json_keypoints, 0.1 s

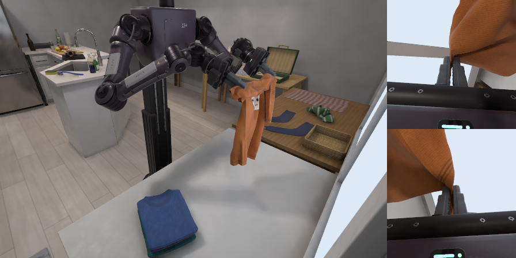R 581 -106 492, 91 17 -39, 41 -11 91, 6. L 579 118 493, 91 -16 -39, -40 -11 -91, 4. Base. Camera 901 -661 691, -60 62 -51, 71 71 2
{"right": {"points": [472.4, -126.1, 538.4, 575.9, -104.4, 480.4, 586.4, -107.1, 503.8]}, "left": {"points": [470.2, 137.1, 538.9, 574.4, 116.3, 481.8, 584.1, 118.8, 503.6]}, "base": [0.0, 0.0, 0.000]}

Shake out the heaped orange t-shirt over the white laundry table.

{"right": {"points": [471.7, -126.0, 528.0, 575.4, -104.2, 470.2, 586.3, -107.0, 495.0]}, "left": {"points": [468.8, 137.0, 529.4, 573.9, 117.4, 474.1, 582.0, 119.6, 492.2]}}
